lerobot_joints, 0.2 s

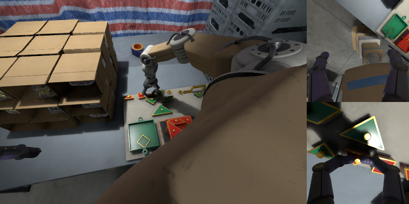R joints 66 37 -103 50 -56 2 36, 418 -425 39, 0 0 -100, 35 94 0, 10, tips 0 -14 130, 0 12 131. L joints 134 18 -84 120 -84 45 -72, 254 128 481, 0 0 -100, 0 -100 0, 126, tips 0 75 146, 0 -74 147. Torso joints 601. Base. Head -48 56. Camera 64 -55 708, 37 -42 -83, -74 -67 0
{"right_j1.pos": 66.1, "right_j2.pos": 37.0, "right_j3.pos": -103.5, "right_j4.pos": 49.6, "right_j5.pos": -55.9, "right_j6.pos": 2.2, "right_j7.pos": 36.2, "right_grip.pos": 8, "right_thumb_x.pos": 0.0, "right_thumb_y.pos": -14.4, "right_thumb_z.pos": 130.2, "right_index_x.pos": 0.0, "right_index_y.pos": 11.8, "right_index_z.pos": 131.1, "left_j1.pos": 133.6, "left_j2.pos": 17.9, "left_j3.pos": -83.5, "left_j4.pos": 120.4, "left_j5.pos": -83.5, "left_j6.pos": 45.1, "left_j7.pos": -72.3, "left_grip.pos": 100, "left_thumb_x.pos": 0.0, "left_thumb_y.pos": 74.6, "left_thumb_z.pos": 146.0, "left_index_x.pos": 0.0, "left_index_y.pos": -74.0, "left_index_z.pos": 146.6, "t1.pos": 600.6, "forward.pos": 0.0, "left.pos": 0.0, "turn_left.pos": 0.0, "pan.pos": -48.1, "tilt.pos": 56.0}

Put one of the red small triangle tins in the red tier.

{"right_j1.pos": 66.1, "right_j2.pos": 36.9, "right_j3.pos": -103.5, "right_j4.pos": 49.6, "right_j5.pos": -55.9, "right_j6.pos": 2.2, "right_j7.pos": 36.2, "right_grip.pos": 0, "right_thumb_x.pos": 0.0, "right_thumb_y.pos": -13.4, "right_thumb_z.pos": 128.2, "right_index_x.pos": 0.0, "right_index_y.pos": 7.8, "right_index_z.pos": 128.1, "left_j1.pos": 133.6, "left_j2.pos": 17.9, "left_j3.pos": -83.5, "left_j4.pos": 120.4, "left_j5.pos": -83.6, "left_j6.pos": 45.1, "left_j7.pos": -72.3, "left_grip.pos": 100, "left_thumb_x.pos": 0.0, "left_thumb_y.pos": 74.6, "left_thumb_z.pos": 146.0, "left_index_x.pos": 0.0, "left_index_y.pos": -74.0, "left_index_z.pos": 146.6, "t1.pos": 600.6, "forward.pos": 0.0, "left.pos": 0.0, "turn_left.pos": 0.0, "pan.pos": -48.0, "tilt.pos": 56.0}
